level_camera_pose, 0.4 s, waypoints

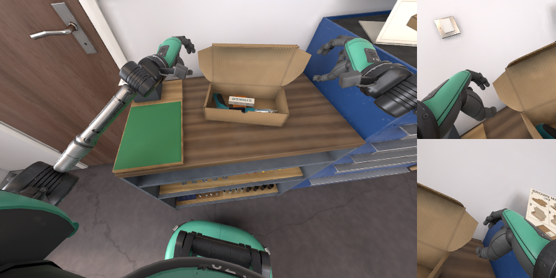R 328 239 421, -16 67 73, 16 -71 69, 57, tips 15 11 124, 24 82 126, 6 83 125, -10 40 66, -21 39 59. L -76 242 489, 38 68 62, -8 70 -71, 52, tips 15 -13 124, 24 -81 126, 6 -80 125, -10 -40 66, -22 -39 60. Base. Head 12 42. Camera 1179, -4 83 56, 100 5 0
R582560355484567573516429569057t500500500i500500500m500500500r500500500l500500500 L481561372538568562492570429052t500500500i500500500m500500500r500500500l500500500 B500500500 E500500

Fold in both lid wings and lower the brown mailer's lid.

R582560358484567573516429569056 L482561375538568562491570429052r500500499l500500499
